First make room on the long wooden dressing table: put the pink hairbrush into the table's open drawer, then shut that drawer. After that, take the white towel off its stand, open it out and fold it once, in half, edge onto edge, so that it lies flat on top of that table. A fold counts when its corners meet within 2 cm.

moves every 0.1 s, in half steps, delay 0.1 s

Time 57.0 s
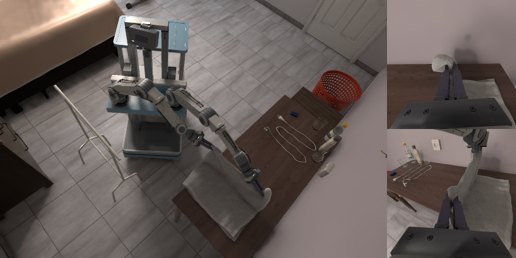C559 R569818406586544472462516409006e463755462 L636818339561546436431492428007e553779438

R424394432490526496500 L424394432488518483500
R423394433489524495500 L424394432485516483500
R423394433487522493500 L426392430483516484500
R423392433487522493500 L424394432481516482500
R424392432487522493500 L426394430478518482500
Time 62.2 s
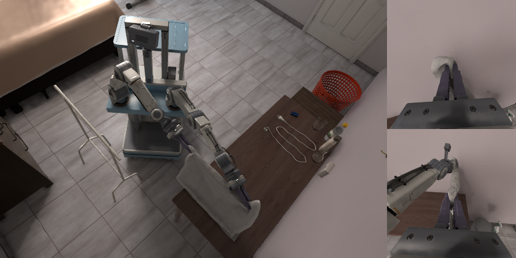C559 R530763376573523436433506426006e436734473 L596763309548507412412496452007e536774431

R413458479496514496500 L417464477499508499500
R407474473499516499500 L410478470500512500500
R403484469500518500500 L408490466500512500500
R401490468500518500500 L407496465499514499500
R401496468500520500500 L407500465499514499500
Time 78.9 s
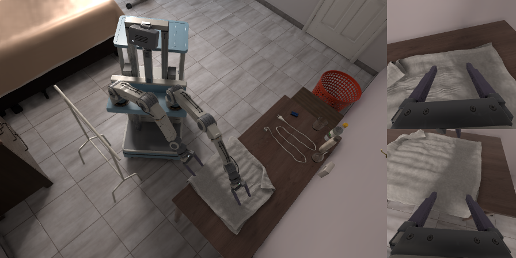C559 R550860384563563455440503420074e468772450 L620860340548564440421503439075e552789433

R427510379494520497500 L406518428499518499500
R436508393494518497500 L419514437497516500500
R449508417494514497500 L435510450497512500500
R466504443496510499500 L455506469497508500500
L477502484499504499500
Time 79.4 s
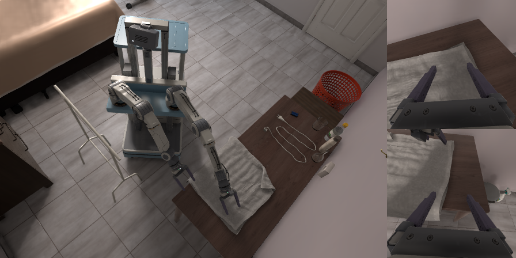C559 R535863360557561444429502429078e462778440 L602863325541563434414502449078e544794427

L489502495
L496502499
R500500497
hold
hold
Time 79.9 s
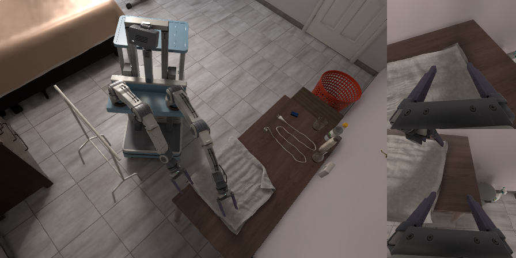C559 R533863357556560443428501431078e462779439 L600863324540562433413502450078e543794427

hold
R505508494496496502500 L501510501
R510518487490492502500 L503520503500498503500
R515528481485488505500 L504528504
R516532480482488505500 L504530504500498503500
R514534485486490503500 L504530504500498503500
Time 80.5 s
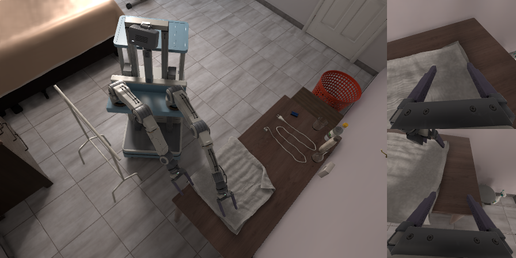C559 R535865355557559442430497428078e462782438 L600866324540563433414502450078e544796427

R510532493 L503532503
R508526500 L503530503500498503500
R510520507 L503528503500498503500
R509518508 L503520503
R506518505
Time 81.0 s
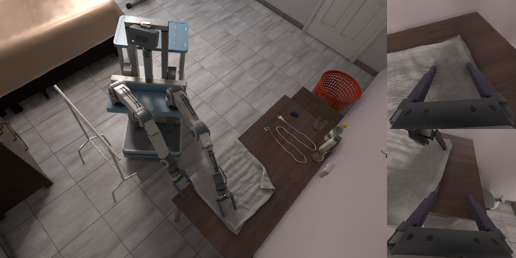C559 R537871354559556441434492426078e464790437 L601873325540564434414500448078e544801426

hold
hold
hold
R499510501500500503500 L503508497
L504506493499498499500
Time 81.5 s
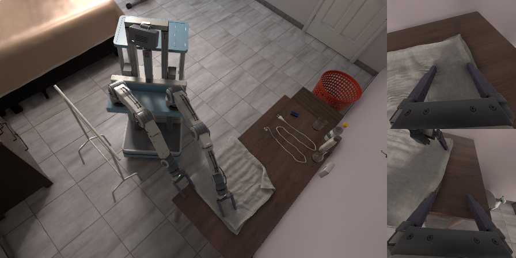C559 R538873355559555441434492426078e464791436 L601873325540563434414500448078e544801426

L505506489497500497500
L505506486497500497500
L504506484497500497500
R499512501 L504506484496500496500
L504506484494500497500
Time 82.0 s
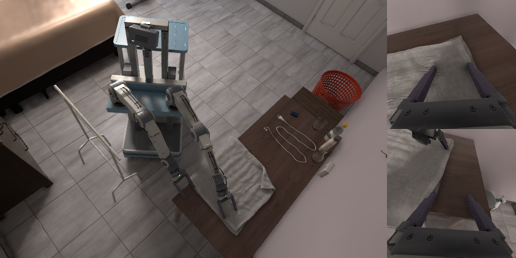C559 R538873355559555441433492426078e464791436 L602873323541561432415500448078e544805426

L504506484494500497500
R499510501 L504506484494500497500
L504506484494500497500
L504506484496502496500
L502506486496502496500
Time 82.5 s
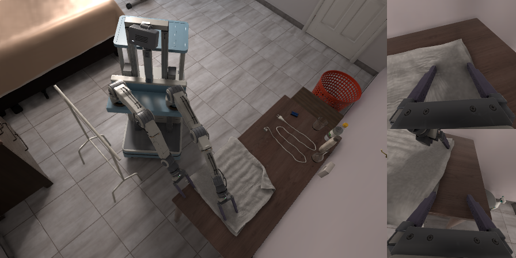C559 R538873355559555441433492426078e464791436 L603873320542558430415500448078e544810426

hold
hold
hold
hold
hold
L497488500
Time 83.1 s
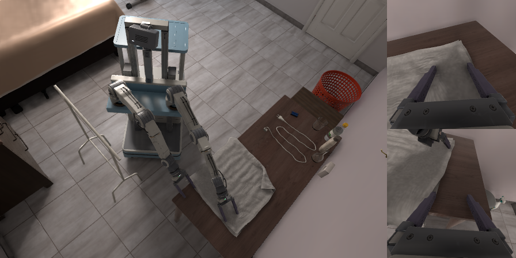C559 R538873354559555441433492426078e464791436 L603873318543555428414500449078e544814426

R496508502 L497470503501500501500
R493494502 L503444511503498503500
R489476500499500501500 L515426525504494504490
R482446502499500499500 L537422548507490504487
R479416505 L556428566509486505483
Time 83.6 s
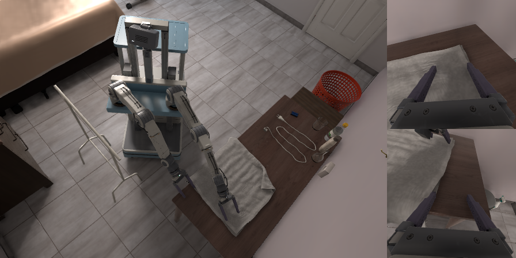C559 R537872355559556441433492426078e464790437 L604866320543557430415500448070e544805426

R469400515498500496500 L572438581507484507500
R463390525500500494500 L580444587506482505487
R459386532500498494500 L585448591504480504500
R457384537500498494500 L586448589504478504487
R459390535500500494500 L588448591504478504500
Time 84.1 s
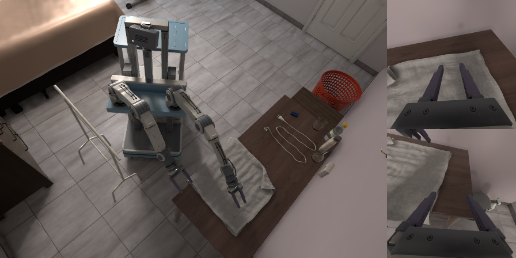C559 R531852358561553441433493426078e458772441 L617853335548561437421499439040e550787432

R461400532498500493500 L588448591503478503488
R467420526498500493500 L588450591504478501500
R475442521 L586450589503478500492
R486466512 L583452584503480500500
L577456578500482500495
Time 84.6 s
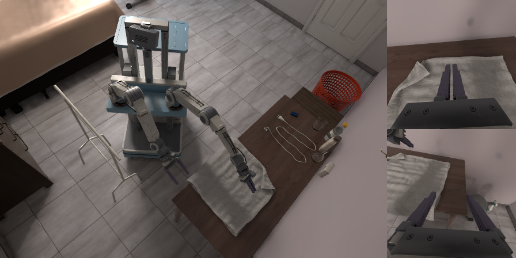C559 R524833364563550440433495426078e450756448 L635842353556564447431499427004e555778440

R499494501 L561464563500484500500
L545472545
L526482527
L513492512501496499500
hold
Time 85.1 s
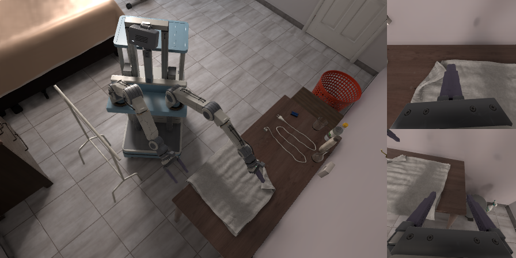C559 R523831364563549440433496426078e449754449 L647835366561564452439499421000e559774446

L501500501
L500500500500500500500
L500500500
hold
hold
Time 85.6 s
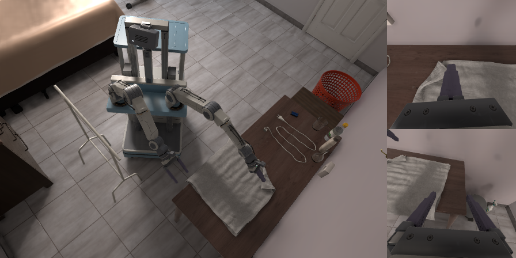C559 R523831364563549440433495426078e449754449 L648835366561564453439500421000e559774446

R499504501 L500504500
R499514501e500514500 L500514500e500514500
R500532500e500530500 L500530500e500530500
R500550500e501548499 L500550500e500546500
R500562500e503558497 L500564500e501556499
